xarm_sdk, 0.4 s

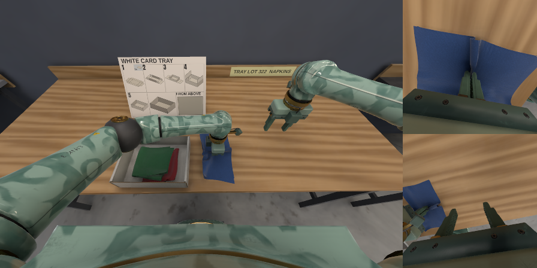R 458 -285 165, 1 1 -100, -1 -100 -1, 60. L 432 -63 14, 0 0 -100, -100 -2 0, 2. Base. Head 0 54. Camera 136 0 570, 58 0 -81, 0 -100 0
right.set_servo_cartesian([458.4, -285.0, 165.4, -179.4, -0.5, -0.5])
right.set_gripper_position(464)
left.set_servo_cartesian([432.1, -63.0, 13.6, -180.0, 0.1, -89.0])
left.set_gripper_position(19)
base.move(0.0, 0.0, 0.0)
head.move(0.1, 54.3)

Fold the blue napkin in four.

right.set_servo_cartesian([458.7, -285.0, 165.2, -179.4, -0.4, -0.5])
left.set_servo_cartesian([431.6, -63.1, 24.1, -180.0, 0.1, -88.6])
left.set_gripper_position(28)
base.move(0.0, -0.2, 0.0)
